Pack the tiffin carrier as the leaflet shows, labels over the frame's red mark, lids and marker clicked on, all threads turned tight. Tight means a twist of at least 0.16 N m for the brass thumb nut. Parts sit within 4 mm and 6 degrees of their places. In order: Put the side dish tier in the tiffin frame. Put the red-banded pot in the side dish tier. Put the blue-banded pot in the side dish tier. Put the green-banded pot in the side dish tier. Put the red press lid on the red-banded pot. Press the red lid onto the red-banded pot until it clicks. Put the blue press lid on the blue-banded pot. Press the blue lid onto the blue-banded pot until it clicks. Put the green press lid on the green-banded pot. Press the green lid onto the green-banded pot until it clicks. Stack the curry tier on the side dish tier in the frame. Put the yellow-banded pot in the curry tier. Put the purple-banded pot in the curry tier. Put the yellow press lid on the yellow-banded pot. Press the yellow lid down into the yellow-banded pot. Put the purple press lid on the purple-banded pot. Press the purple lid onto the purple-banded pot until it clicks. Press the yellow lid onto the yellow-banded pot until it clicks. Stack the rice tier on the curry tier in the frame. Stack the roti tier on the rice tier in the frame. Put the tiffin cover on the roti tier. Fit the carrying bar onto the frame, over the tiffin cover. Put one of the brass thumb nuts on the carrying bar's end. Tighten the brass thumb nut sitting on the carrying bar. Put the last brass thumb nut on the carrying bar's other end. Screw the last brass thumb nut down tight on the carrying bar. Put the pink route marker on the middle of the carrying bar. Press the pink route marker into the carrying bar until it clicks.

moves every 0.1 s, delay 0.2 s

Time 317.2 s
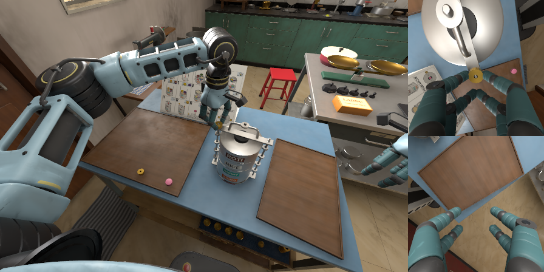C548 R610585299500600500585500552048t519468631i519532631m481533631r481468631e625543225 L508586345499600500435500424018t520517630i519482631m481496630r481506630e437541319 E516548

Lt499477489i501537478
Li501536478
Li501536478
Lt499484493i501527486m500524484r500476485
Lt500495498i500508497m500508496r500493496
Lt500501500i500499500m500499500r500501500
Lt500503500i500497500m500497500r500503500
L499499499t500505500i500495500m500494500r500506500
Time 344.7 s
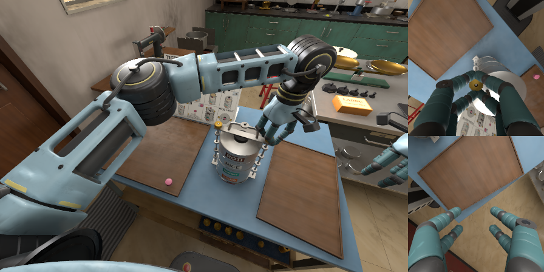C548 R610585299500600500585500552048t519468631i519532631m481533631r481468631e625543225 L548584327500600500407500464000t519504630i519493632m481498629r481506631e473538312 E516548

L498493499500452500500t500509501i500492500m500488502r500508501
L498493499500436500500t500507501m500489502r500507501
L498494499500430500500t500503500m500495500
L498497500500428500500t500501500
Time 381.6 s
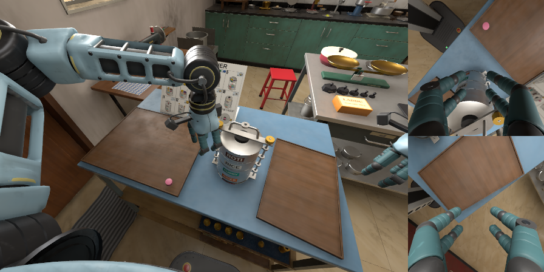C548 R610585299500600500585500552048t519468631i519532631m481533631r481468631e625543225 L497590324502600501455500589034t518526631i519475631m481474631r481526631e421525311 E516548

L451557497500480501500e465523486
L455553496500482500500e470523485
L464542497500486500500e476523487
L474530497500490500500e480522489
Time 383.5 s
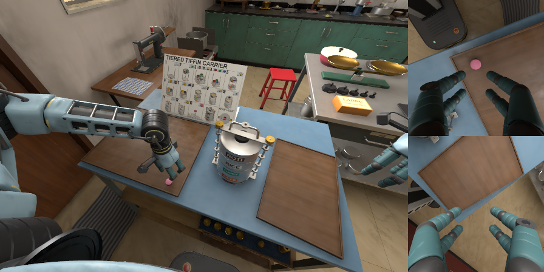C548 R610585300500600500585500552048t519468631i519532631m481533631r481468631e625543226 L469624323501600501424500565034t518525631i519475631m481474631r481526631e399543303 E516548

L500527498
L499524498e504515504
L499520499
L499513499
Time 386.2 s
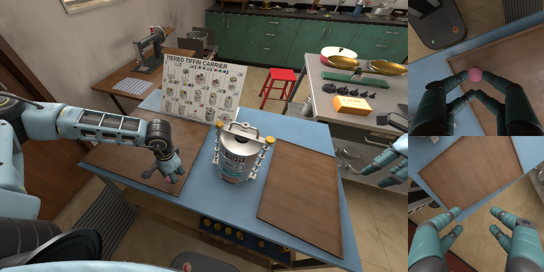C548 R610586300500600500585500552048t519468631i519532631m481533631r481468631e625543225 L470629322501600501424500565020t519516631i519481632m481493628r481505628e400547305 E516548

L541440509e534472517
L541440509e536471515
L541439509
L541439509
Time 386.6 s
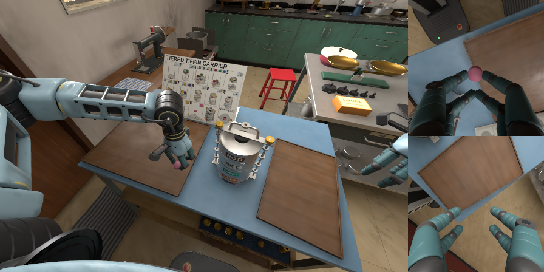C548 R610586300500600500585500552048t519468631i519532631m481533631r481468631e625543225 L482609325501600502424500565020t519516631i519481632m481493628r481505628e408539309 E516548

L541439509
L543441509
L546443510
L551449511
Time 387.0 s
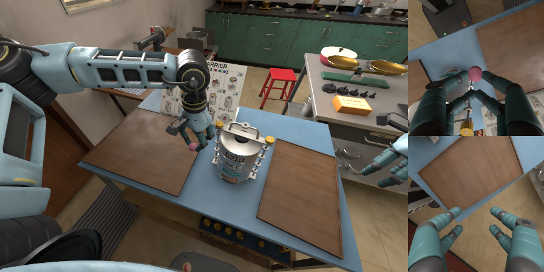C548 R610586300500600500585500552048t519468631i519532631m481533631r481468631e625543225 L496588329501600501424500565020t519516631i519481632m481493628r481505628e421529313 E516548

L555454512
L558463513
L558470513
L548479511
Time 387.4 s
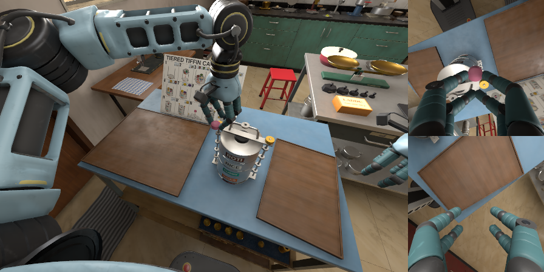C548 R610586300500600500585500552048t519468631i519532631m481533631r481468631e625543225 L513570333500600501424500565020t519516631i519481632m481493628r481505628e439522314 E516548

L536485508
L520492504
hold
hold
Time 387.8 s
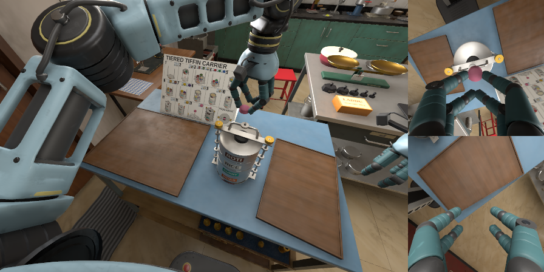C548 R610586299500600500585500552048t519468631i519532631m481533631r481468631e624543225 L530561337500600500424500565020t519516631i519481632m481493628r481505628e459520311 E516548

hold
hold
hold
L499509500
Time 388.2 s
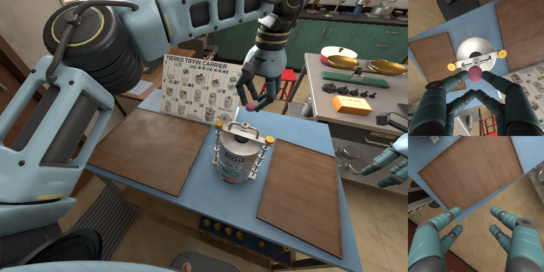C548 R610586299500600500585500552048t519468631i519532631m481533631r481468631e625543225 L533560338501600501424500565020t519516631i519481632m481493628r481505628e462520310 E516548

L499519501
L498527502
L498528501
L499525500
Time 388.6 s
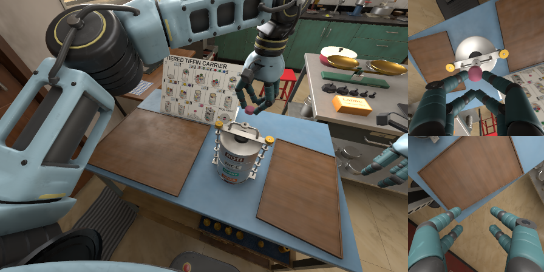C548 R610586300500600500585500552048t519468631i519532631m481533631r481468631e625543225 L533564339501600501424500565020t519516631i519481632m481493628r481505628e462521311 E516548

L499520500
L499515500
L498510499
L498506499t500490497i500519493
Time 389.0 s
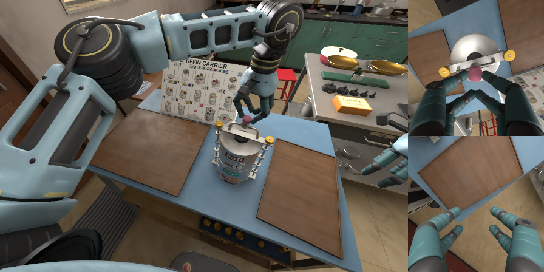C548 R610586299500600500585500552048t519468631i519532631m481533631r481468631e625543225 L533573339501600501424500565020t519516631i519481632m481493628r481505628e460525313 E516548

hold
hold
hold
hold
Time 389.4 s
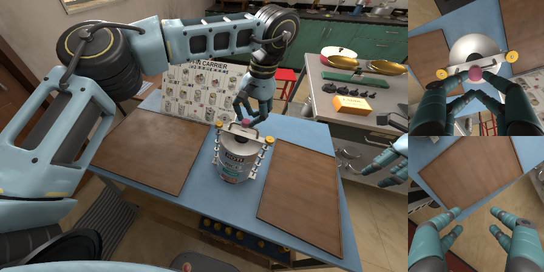C548 R610586299500600500585500552048t519468631i519532631m481533631r481468631e625543225 L533575339501600501424500565020t519517632i519481632m481493628r481505628e460526313 E516548

hold
hold
L498500499
hold
hold
L498499499
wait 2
Lt500494498i500510497m500503498r500497498
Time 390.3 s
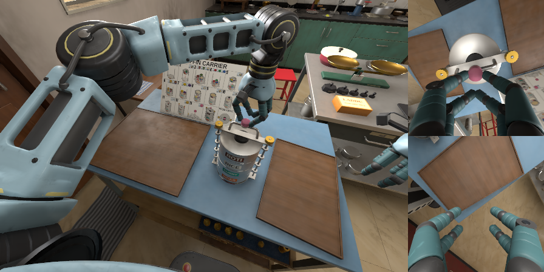C548 R610586299500600500585500552048t519468631i519532631m481533631r481468631e625543225 L533575339501600501424500565020t519517632i519481632m481493628r481505628e460526314 E516548

L498499499t500499500i500499500m500501500r500501500
Lt500502500i500498500m500498500r500502500
Lt500504500i500496500m500496500r500504500
L499499499t500508499i500494499m500489501r500512501
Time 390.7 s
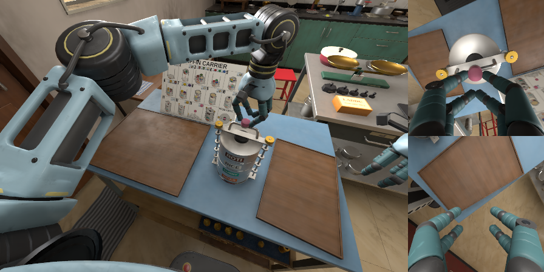C548 R610586299500600500585500552048t519468631i519532631m481533631r481468631e625543225 L533575339501600501424500565022t519517632i519479632m481493629r481507629e460526314 E516548

Lt500505499m500488502r500513502
Li500500499m500490502r500511502
Lt500499500m500493501r500507501
L498495499t500499500i500503500m500496501r500504501
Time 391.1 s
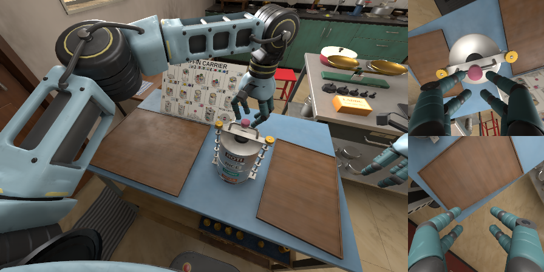C548 R610586299500600500585500552048t519468631i519532631m481533631r481468631e625543225 L533575339501600501424500565034t519524631i519474631m481483630r481517630e460526313 E516548

L498491499
L499489499
L499490499t500495500i500505500m500505500r500496500
L499493498m500505500r500495500
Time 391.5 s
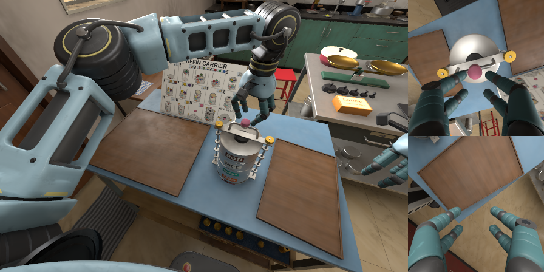C548 R610586299500600500585500552048t519468631i519532631m481533631r481468631e625543225 L533573339501600501424500565030t519523631i519477631m481478631r481522631e460525313 E516548

L499497498t500495500i500505500m500505500
L499500498t500495500i500505500m500505500r500495500
L499501498t500495500i500505500m500505500r500495500
L499502499t500495500i500505500m500505500r500495500
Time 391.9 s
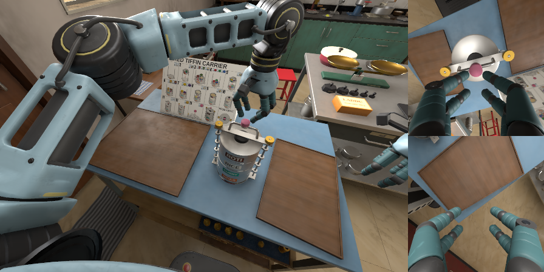C548 R610586299500600500585500552048t519468631i519532631m481533631r481468631e625543225 L533571339501600501424500565020t519518631i519481631m481483631r481518631e460524313 E516548

Lt500495500i500505500m500505500r500495500
L498501499t500495500i500505500m500505500r500495500
L498501499t500495500i500505500m500505500r500495500
L498504499t500495500i500505500m500505500r500495500
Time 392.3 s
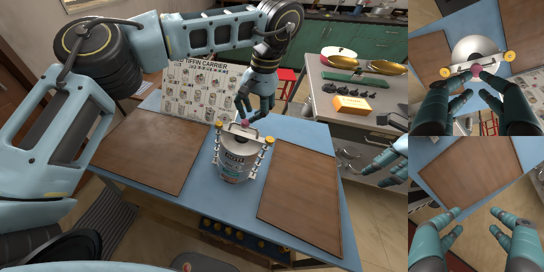C548 R610586299500600500585500552048t519468631i519532631m481533631r481468631e625543225 L533572339501600501424500565010t519512631i519486631m481488631r481513631e460525313 E516548

L499506499t500495500i500505500m500505500r500495500
L499508499i500505500m500504500r500496500
L499510499t500498499i500503499m500503499r500497499
L499511500t500494497i500509496m500510495r500491495
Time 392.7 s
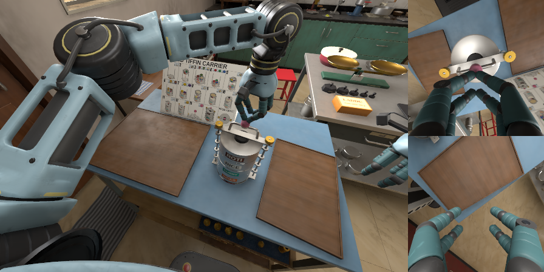C548 R610586300500600500585500552048t519468631i519532631m481533631r481468631e625543226 L533573339501600501424500565000t519506631i519492631m481493631r481507631e460525313 E516548

Lt500490495i500514493m500515492r500485492
Li500515493m500515492r500485492
hold
Lr500486493
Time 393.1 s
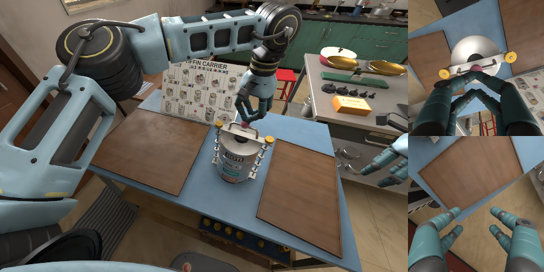C548 R610586300500600500585500552048t519468631i519532631m481533631r481468631e625543226 L533573339501600501424500565000t519505630i519494630m481495631r481506631e460526314 E516548

L499506500t500492497i500513494m500514493
L497495500t500501500i500503498m500503497r500497497
L492482498t500520502i500483502m500483501r500517501
L479473495t500528502i500470502m500469501r500530501
L464472489t500526501i500471501m500470501r500530501
L446482484t500517499e446487500
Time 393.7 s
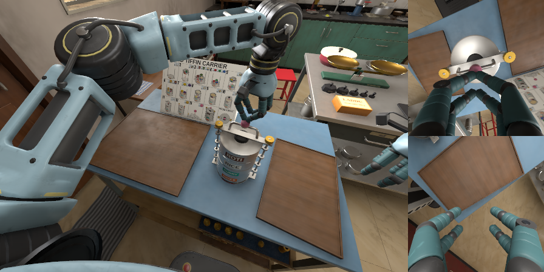C548 R610586300500600500585500552048t519468631i519532631m481533631r481468631e625543226 L532572338501600501424500565002t519510631i519491630m481492630r481508630e459525313 E516548

L432493481i500491499
L424500480
L422502480
L425503480
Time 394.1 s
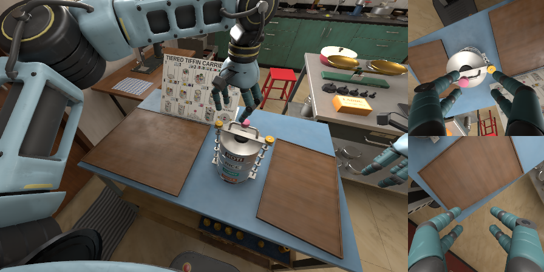C548 R610585299500600500585500552048t519468631i519532631m481533631r481468631e625543226 L517564334502600502424500565057t519537631i519464631m481463632r481537631e442520313 E516548

L430502480
L443502483
L458501488
L476501493
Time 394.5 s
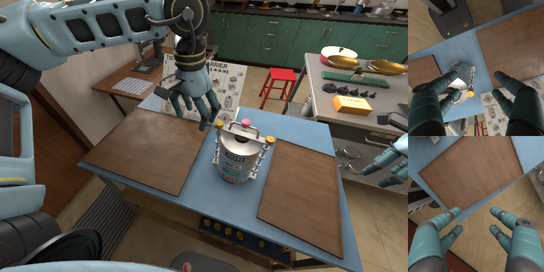C548 R610585299500600500585500552048t519468631i519532631m481533631r481468631e625543225 L491565328502600503424500565060t519538631i519462631m481462631r481538631e416523308 E516548

hold
hold
hold
hold
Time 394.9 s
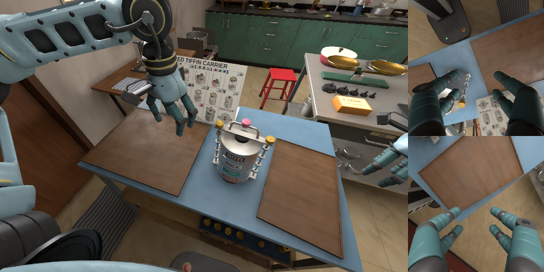C548 R610585300500600500585500552048t519468631i519532631m481533631r481468631e625543226 L480566325502600502424500565060t519538631i519462631m481462631r481538631e407526304 E516548

hold
hold
hold
hold
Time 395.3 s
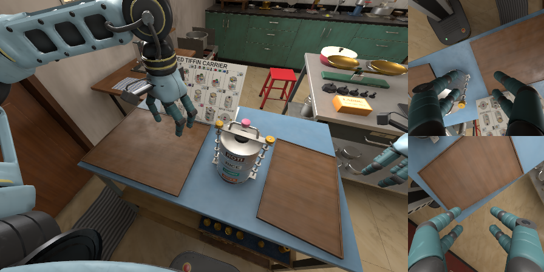C548 R610585300500600500585500552048t519468631i519532631m481533631r481468631e625543226 L480566325501600501424500565060t519538631i519462631m481462631r481538631e407526304 E516548

hold
hold
hold
hold
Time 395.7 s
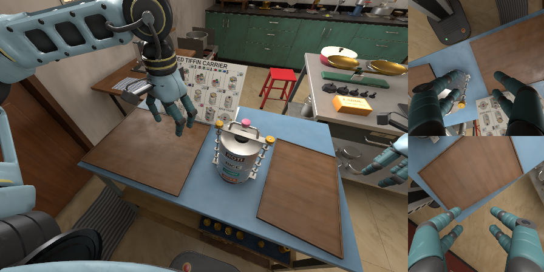C548 R610585300500600500585500552048t519468631i519532631m481533631r481468631e625543226 L480566325501600501424500565060t519538631i519462631m481462631r481538631e407526304 E516548

hold
hold
hold
hold
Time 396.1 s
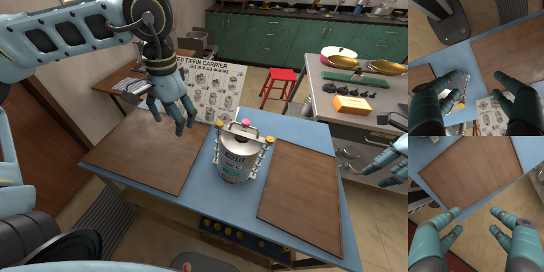C548 R610585300500600500585500552048t519468631i519532631m481533631r481468631e625543226 L480566325501600501424500565060t519538631i519462631m481462631r481538631e407526304 E516548

done
